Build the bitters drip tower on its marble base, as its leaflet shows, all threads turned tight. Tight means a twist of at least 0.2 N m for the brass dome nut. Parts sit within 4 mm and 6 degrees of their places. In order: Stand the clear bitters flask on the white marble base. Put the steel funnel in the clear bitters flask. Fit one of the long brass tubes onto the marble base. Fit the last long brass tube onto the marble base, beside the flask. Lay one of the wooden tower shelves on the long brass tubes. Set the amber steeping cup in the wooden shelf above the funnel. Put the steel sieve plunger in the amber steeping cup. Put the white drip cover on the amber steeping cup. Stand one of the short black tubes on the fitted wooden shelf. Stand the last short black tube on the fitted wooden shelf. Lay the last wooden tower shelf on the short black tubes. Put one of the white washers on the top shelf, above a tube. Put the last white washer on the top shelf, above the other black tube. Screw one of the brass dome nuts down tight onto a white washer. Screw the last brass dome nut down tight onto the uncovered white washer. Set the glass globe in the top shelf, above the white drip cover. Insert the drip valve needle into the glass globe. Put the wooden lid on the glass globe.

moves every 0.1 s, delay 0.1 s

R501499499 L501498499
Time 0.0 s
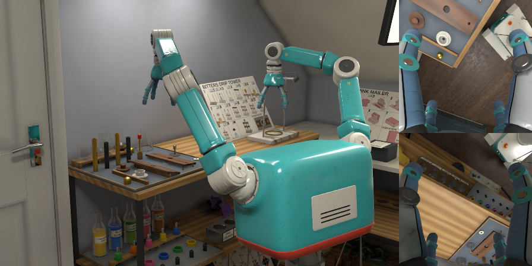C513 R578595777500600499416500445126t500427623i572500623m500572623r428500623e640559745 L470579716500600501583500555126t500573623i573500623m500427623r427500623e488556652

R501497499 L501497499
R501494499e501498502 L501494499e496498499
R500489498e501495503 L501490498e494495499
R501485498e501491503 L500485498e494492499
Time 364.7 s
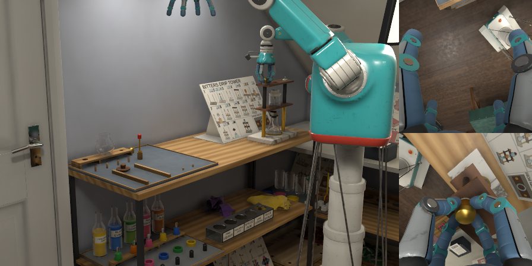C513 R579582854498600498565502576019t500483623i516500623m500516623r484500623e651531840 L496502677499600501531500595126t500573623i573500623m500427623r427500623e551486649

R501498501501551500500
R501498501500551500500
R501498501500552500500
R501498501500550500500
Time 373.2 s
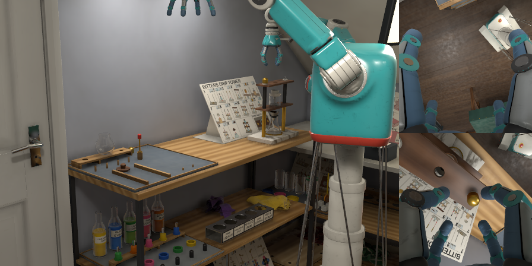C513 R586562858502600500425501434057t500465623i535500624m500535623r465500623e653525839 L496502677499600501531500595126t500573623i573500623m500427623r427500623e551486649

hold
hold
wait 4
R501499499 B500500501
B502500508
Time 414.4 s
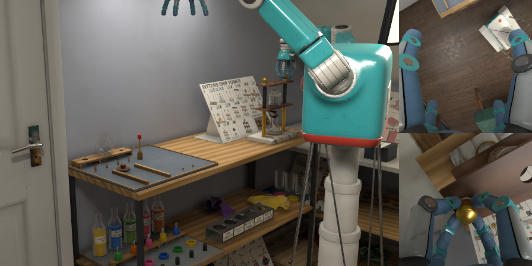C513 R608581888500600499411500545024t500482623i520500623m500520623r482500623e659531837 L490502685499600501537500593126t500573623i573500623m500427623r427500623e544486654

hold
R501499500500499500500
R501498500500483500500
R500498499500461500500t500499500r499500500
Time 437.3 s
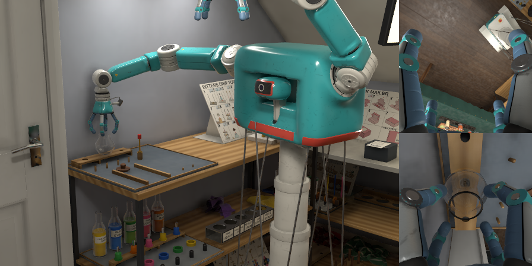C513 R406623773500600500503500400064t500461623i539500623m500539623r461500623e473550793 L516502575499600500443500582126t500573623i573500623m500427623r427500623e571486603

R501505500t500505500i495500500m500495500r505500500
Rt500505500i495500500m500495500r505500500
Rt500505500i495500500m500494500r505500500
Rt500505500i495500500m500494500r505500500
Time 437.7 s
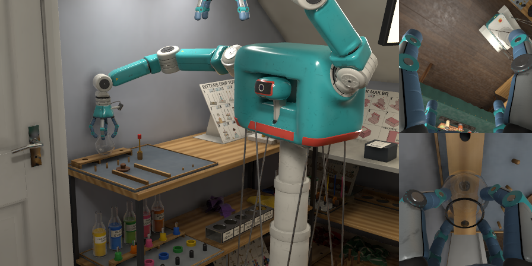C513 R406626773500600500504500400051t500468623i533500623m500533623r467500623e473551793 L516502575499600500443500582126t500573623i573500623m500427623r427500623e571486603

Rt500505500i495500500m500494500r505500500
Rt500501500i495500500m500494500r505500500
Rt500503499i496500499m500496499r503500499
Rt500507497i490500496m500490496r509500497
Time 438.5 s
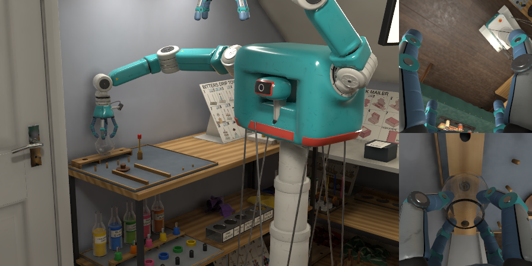C513 R406626773500600500504500400042t500472623i528500623m500527623r472500623e473551793 L516502575499600500443500582126t500573623i573500623m500427623r427500623e571486603

R501486500
R501473499500499500500
R502462498
R504454497500498500500
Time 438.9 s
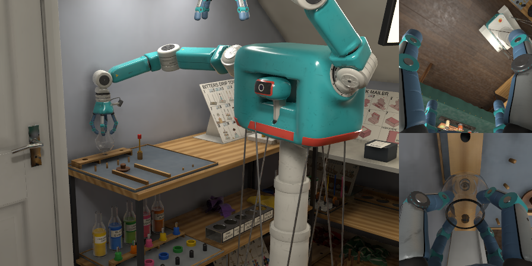C513 R406621773500600500504500400042t500472623i528500623m500527623r472500623e474549793 L516502575499600500443500582126t500573623i573500623m500427623r427500623e571486603

R506450495500497500500
R508449492500497500500
R509449490500497499500
R510449489500497499500
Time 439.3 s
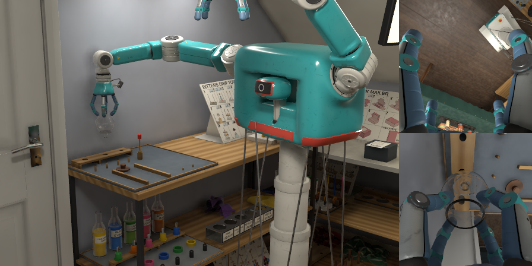C513 R408600771499600500508500400042t500472623i528500623m500527623r472500623e476540796 L516502575499600500443500582126t500573623i573500623m500427623r427500623e571486603

R510450489499497500500
R511450489500497500500
R511449489500497500500
R510450488500497500500
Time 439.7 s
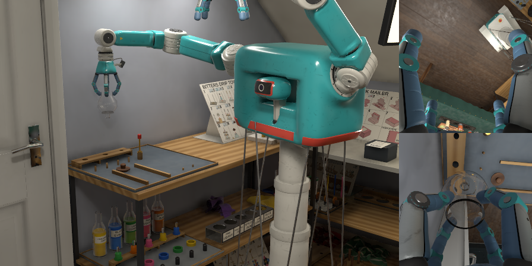C513 R412579766500600499512500401042t500472623i528500623m500527623r472500623e478533796 L516502575499600500443500582126t500573623i573500623m500427623r427500623e571486603

R510450488500497500500
R510450488500497499500
R510451489500497499500
R510456490500497500500e497485489
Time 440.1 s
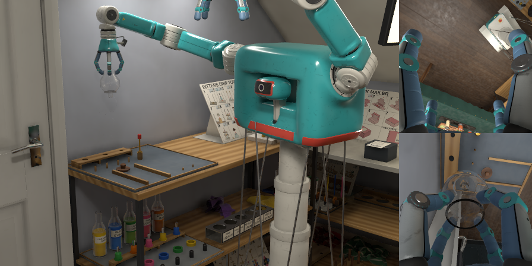C513 R416558760500600500517499401042t500472623i528500623m500527623r472500623e476528793 L516502575499600500443500582126t500573623i573500623m500427623r427500623e571486603

R509462491500497500500e502478491
R507471494500498500500e504478493
R504481496e503485495
R502490498e502492498
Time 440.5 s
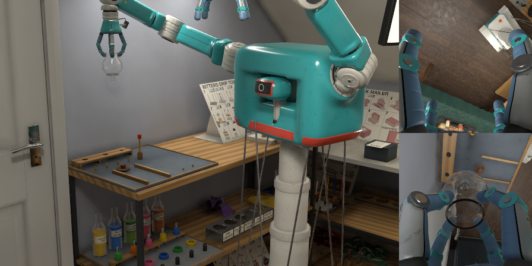C513 R420542756500600500521500402042t500472623i528500623m500527623r472500623e476520789 L516502575499600500443500582126t500573623i573500623m500427623r427500623e571486603

hold
hold
hold
R500498501
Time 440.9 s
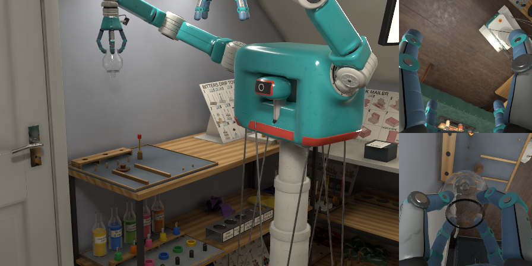C513 R420540756500600500521499402042t500472623i528500623m500527623r472500623e476518788 L515502575499600500443500582126t500573623i573500623m500427623r427500623e571486603

B499501497
B496501489
B494501480
R504497504 L503497504 B491500473
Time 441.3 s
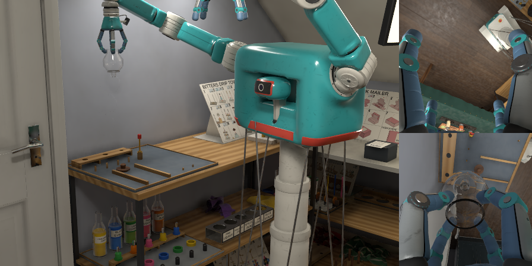C513 R421540758501600500519500402042t500472623i528500623m500527623r472500623e479518790 L513502576499600500444500583126t500573623i573500623m500427623r427500623e571485604

B488499464
B486498455
R501499501 B484497446
L499499500 B481495437
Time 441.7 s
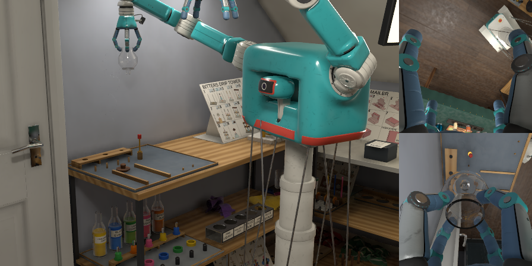C513 R434539777500600499509499400042t500472623i528500623m500527623r472500623e494518802 L507502586499600500453500588126t500573623i573500623m500427623r427500623e566486607

B480494428
R502498501i484499494r516499494 L502498501 B478493417
R501498502i484499494r516499494 L500499501 B477492407
Ri484499494r516499494 B476491397
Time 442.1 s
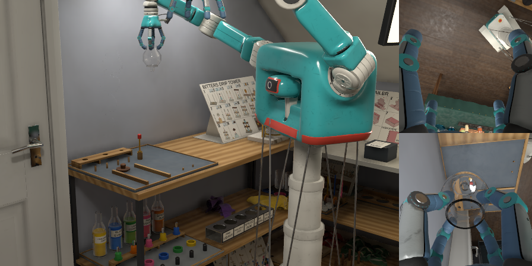C513 R457540802500600499493499400042t500472623i528500623m500527623r472500623e520518818 L499502602499600500467500595126t500573623i573500623m500427623r427500623e560486614

Ri484499494r516499494 B476489391
R502498501i484499494r516499494 L501498501 B477487391
R501498500i484499494r516499494 B478485391
Ri484499494r516499494 B478483392
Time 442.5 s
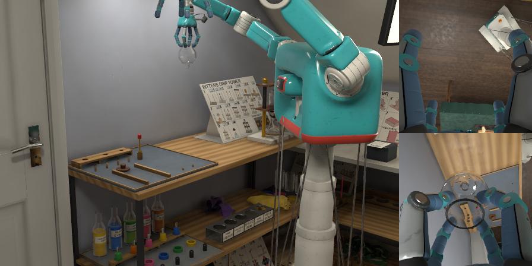C513 R495540832500600499471499404042t500472623i528500623m500527623r472500623e560518832 L491502627499600500490500599126t500573623i573500623m500427623r427500623e553486625

Ri484499494r516499494 L499500500500501500500 B479482395
Ri484498494r516498494 L501499500 B480480400
Ri484498494r516498494 B480478406
Ri484498494r516498494 B482476411
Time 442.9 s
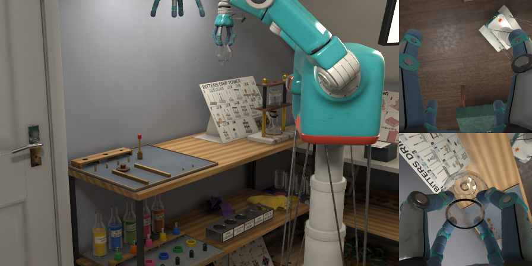C513 R536540852500600499450499413042t500472623i528500623m500527623r472500623e599518838 L486502653499600500513500599126t500573623i573500623m500427623r427500623e546486637

R500499500i484498494r516498494 B484474418
Ri484498494r516498494 L499499499 B486473425
Ri484498494r516498494 B488471433
R500498500i484498494r516498494 B491470445
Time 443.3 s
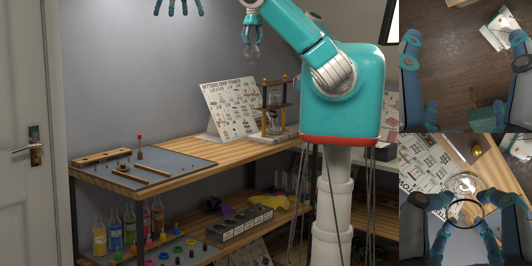C513 R567540860500600499437499422042t500472623i528500623m500527623r472500623e627518836 L486502673499600500529500596126t500573623i573500623m500427623r427500623e543486647

R498499499i484498494r516498494 L500499499500499500500 B493468459
Ri484498494r516498494 B496467477
R498499499i484498494r516498494
R499498499i484498494r516498494 L500499499
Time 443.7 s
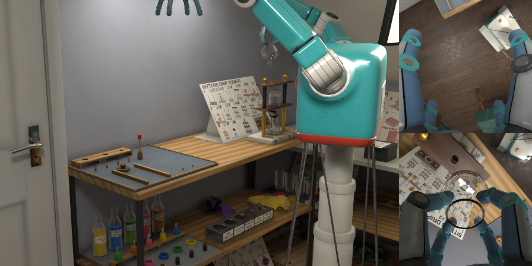C513 R586540864500600499429499430042t500472623i528500623m500527623r472500623e643518834 L485502686499600501538500592126t500573623i573500623m500427623r427500623e539486654

Ri484498494r516498494
Ri484498494r516498494 L501498498
Ri484498494r516498494
Ri484498494r516498494
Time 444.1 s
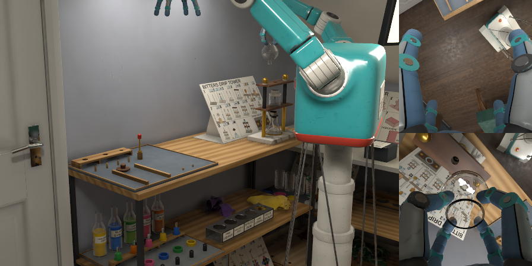C513 R585540864500600499429500430042t500472623i528500623m500527623r472500623e642518834 L484502686499600500538500593126t500573623i573500623m500427623r427500623e539486654

Ri484498494r516498494
Ri484498494r516498494
Ri484498494r516498494
Ri484498494r516498494 B500500500
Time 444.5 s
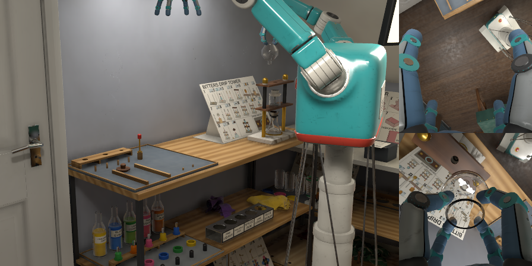C513 R585540864500600499429499429042t500472623i528500623m500527623r472500623e642518834 L485502685499600501538500593126t500573623i573500623m500427623r427500623e539486654

R504502501i484498494r516498494
R504509503500499500500i484498494r516498494
R517518509500498501500i484498494r516498494 L502499501
R526527513500497501500i484498494r516498494 L506496502
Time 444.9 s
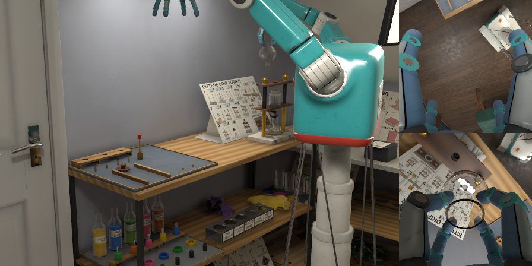C513 R583542865500600499430500429042t500472623i528500623m500527623r472500623e642519834 L483503685500600500537500593126t500573623i573500623m500427623r427500623e538486654

R522529512500497500500i484498494r516498494 L504497500
R512527510500497500500i484498494r516498494
R505521506501497500500i484498494r516498494 L497500498
R503514502i484498494r516498494
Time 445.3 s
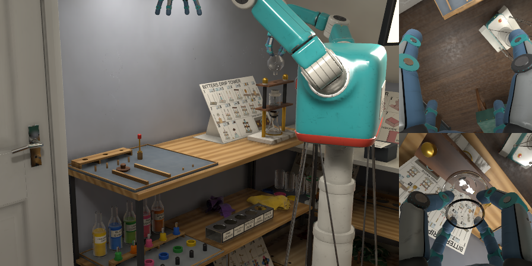C513 R593554870499600499433499426042t500472623i528500623m500527623r472500623e652522834 L485502685499600501538500593126t500573623i573500623m500427623r427500623e538486654

R502506499i484498494r516498494 L503498497
Ri484498494r516498494
Ri484498494r516498494
Ri484498494r516498494
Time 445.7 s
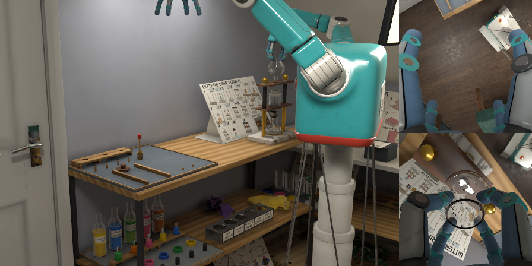C513 R594558870499600500434500425042t500472623i528500623m500527623r472500623e654522834 L485502685499600501538500593126t500573623i573500623m500427623r427500623e539486654

Ri484498494r516498494 L500499501
R502498500i484498494r516498494
R502499500i484497494r516497494
R501500500i484497494r516497494
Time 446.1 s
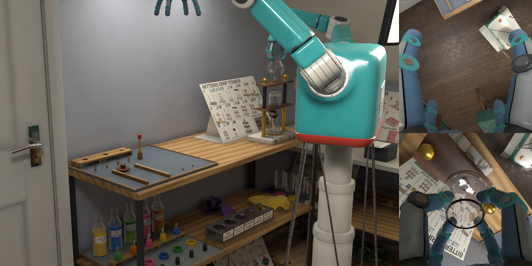C513 R594559870499600500434500425042t500472623i528500623m500527623r472500623e654522834 L485502685499600500538500593126t500573623i573500623m500427623r427500623e539486654

R500502500499500500500i484497494r516497494
R499503500i484497494r516497494
R499503500i484497494r516497494
R500503499i484497494r516497494
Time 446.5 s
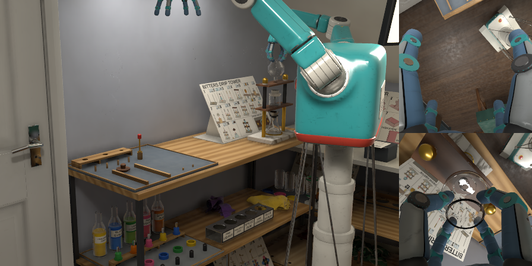C513 R594560870499600499434499425042t500472623i528500623m500527623r472500623e654523834 L485502685499600501538500593126t500573623i573500623m500427623r427500623e539486654

R501503499i484497494r516497494
R501503500i484497494r516497494
R501504500i484497494r516497494
R501498500i484497494r516497494
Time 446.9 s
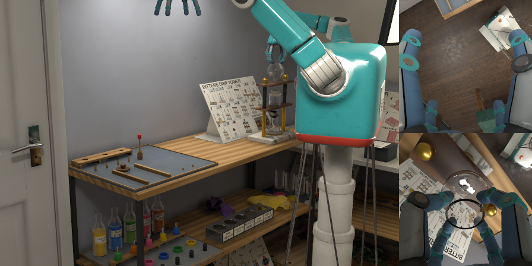C513 R593561870499600499434499425041t500472623i528500623m500527623r472500623e654523834 L485502685499600501538500593126t500573623i573500623m500427623r427500623e539486654

Ri484497494r516497494
Ri484497494r516497494
Ri484497494r516497494
Ri484497494r516497494
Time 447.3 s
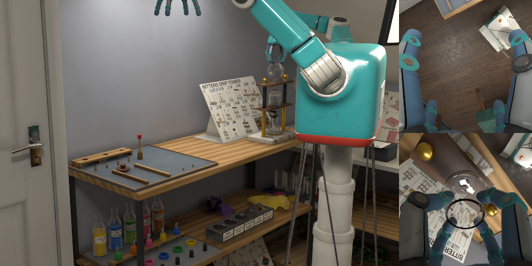C513 R593562871499600499434499425042t500472623i528500623m500527623r472500622e654523834 L485502685499600500538500593126t500573623i573500623m500427623r427500623e539486654

Ri484497494r516497494
Ri484497494r516497494
Ri484497494r516497494
Ri484497494r516497494
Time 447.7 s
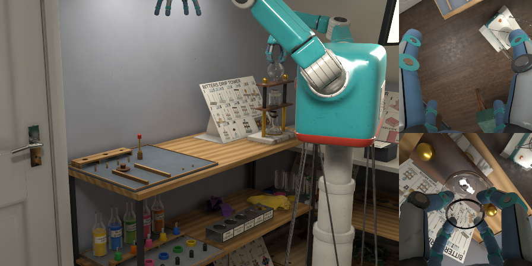C513 R593561870499600499434499425042t500472623i528500623m500527623r472500622e654523834 L485502685499600501538500593126t500573623i573500623m500427623r427500623e539486654

Ri484497494r516497494
R501497500i484497494r516497494
R501495500i484497494r516497494
R500495499i484497494r516497494
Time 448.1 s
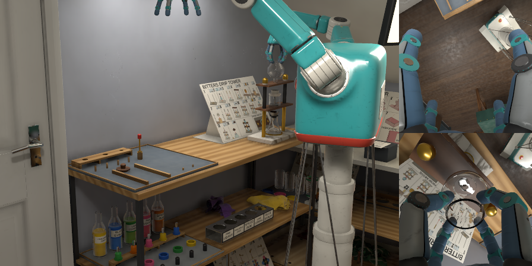C513 R593561870499600499434499425042t500472623i528500623m500527623r472500622e654523834 L485502685499600501538500593126t500573623i573500623m500427623r427500623e539486654

R500496499500500499500i484497494r516497494
R501499500i484497494r516497494
R501502500i484497494m499484494r516497494
R501504500i484497494r516497494
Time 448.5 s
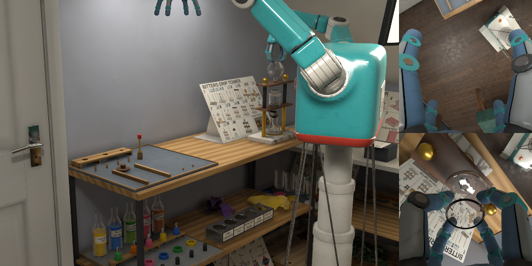C513 R593560870500600499434500425042t500472623i528500623m500527623r472500622e653523834 L485502685499600501538500593126t500573623i573500623m500427623r427500623e539486654

R501504499i484497494r516497494
R501504499i484497494r516497494
R501504499i484497494r516497494
R501504499i484497494r516497494
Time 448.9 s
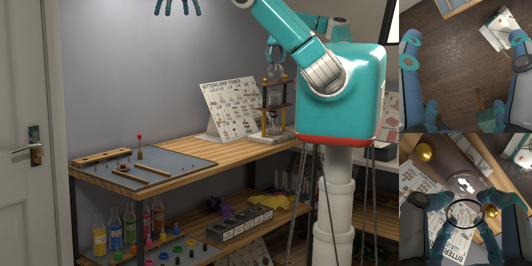C513 R593563870500600499434500425042t500472623i528500623m500527623r472500622e654523834 L485502685499600501538500593126t500573623i573500623m500427623r427500623e539486654

R501504500i484497494r516497494
R500504500i484497494r516497494
R500503499i484497494r516497494
R501503499i484497494r516497494
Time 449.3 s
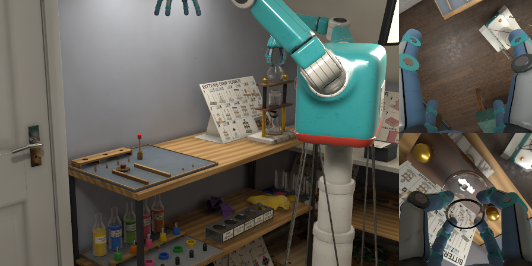C513 R593565871500600499434500425042t500472623i528500623m500527623r472500622e654524834 L485502685499600501538500593126t500573623i573500623m500427623r427500623e539486654

R501504499i484497494r516497494
R501503499i484497494r516497494
R501498499i484497494r516497494
R500498500i484497494r516497494
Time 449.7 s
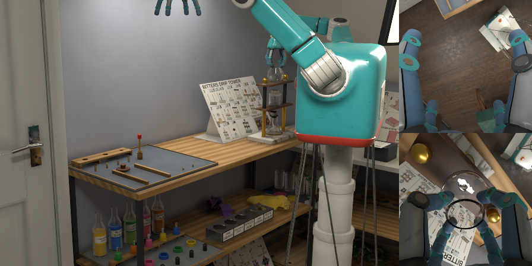C513 R593566870500600499434500425042t500472623i528500623m500527623r472500622e655524834 L485502685499600501538500593126t500573623i573500623m500427623r427500623e539486654

Ri484497494r516497494
Ri484497494r516497494
Ri484497494r516497494
Ri484497494r516497494
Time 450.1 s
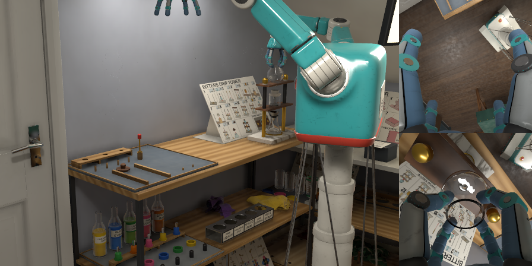C513 R593566870500600499434500425042t500472623i528500623m500527623r472500622e655524834 L485502685499600501538500593126t500573623i573500623m500427623r427500623e539486654

Rt500508498i489498497m500489497r511498497
Rt500502499i497499499m500497499r503499499
Rt500499500i501500500m500501500r499500500
Rt500498500i502500500m500502500r498500500
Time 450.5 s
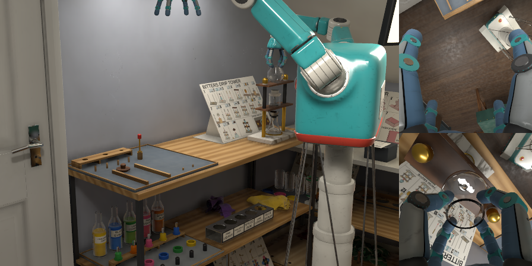C513 R593566870500600499434500425043t500471623i528500623m500528623r472500623e654524834 L485502685499600501538500593126t500573623i573500623m500427623r427500623e539486654

Rt500497500i503500500m500503500r497500500
Rt500495500i505500500m500506500r495500500
Rt500494500i506500500m500506500r495500500
Rt500496500r496500500
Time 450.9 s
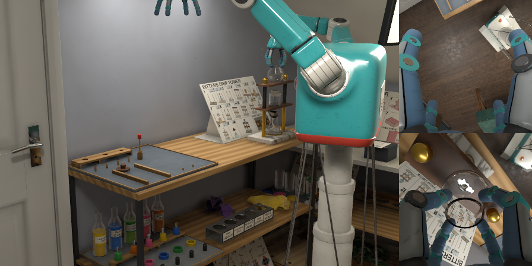C513 R593566870500600499434500425050t500468623i531500623m500531623r469500623e654524834 L485502685499600501538500593126t500573623i573500623m500427623r427500623e539486654

hold
Ri501500500
R501497499r499500500
R501491499
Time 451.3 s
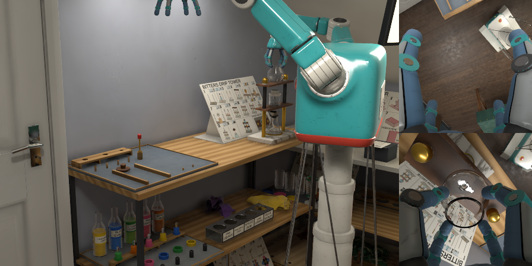C513 R593566870500600499434500425058t500464623i536500623m500535623r465500623e654524834 L485502685499600501538500593126t500573623i573500623m500427623r427500623e539486654

R501483499
R499472499
R496466498t500506500i494500500m500494500r505500500
R491470494t500512500i488500500m500488500r512500500
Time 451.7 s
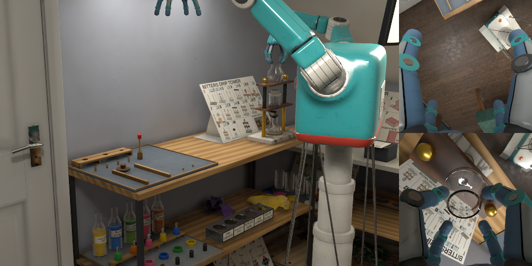C513 R593559870500600499434500425058t500464623i536500623m500536623r464500623e653523834 L485502685499600501538500593126t500573623i573500623m500427623r427500623e539486654

R485481491t500509500i491500500m500491500r509500500
R479498488t500504499i493500498m500493498r506500499
R473512486t500503500i496500500m500496500r503500500
R468524483t500503499i495500499m500495499r504500499
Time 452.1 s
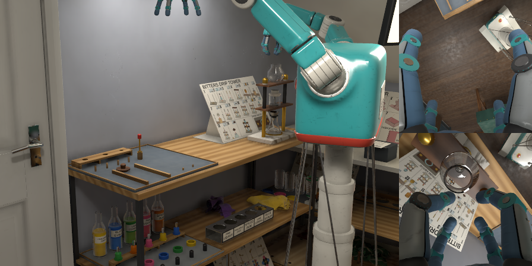C513 R586552867500600499434500425039t500474623i526500623m500526623r473500623e646522835 L485502685499600501538500593126t500573623i573500623m500427623r427500623e539486654

R465530481t500500501i501500501m500501501r499500501
R464533481t500501499i498500499m500498499r502500499
R464533481t500506498i492500497m500492497r508500497
R464533480t500501500i499500500m500499500r501500500
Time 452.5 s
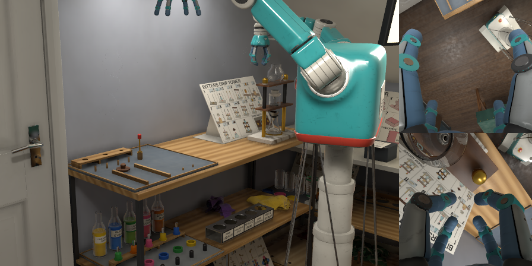C513 R571565860501600499434500425035t500475623i524500623m500524623r475500623e637526836 L485502685499600501538500593126t500573623i573500623m500427623r427500623e539486654

R464533480500499501500t500503500i495500499m500495499r505500499
R464533480t500498502i504500502m500504502r497500502
R464532481m500504501
R467530483
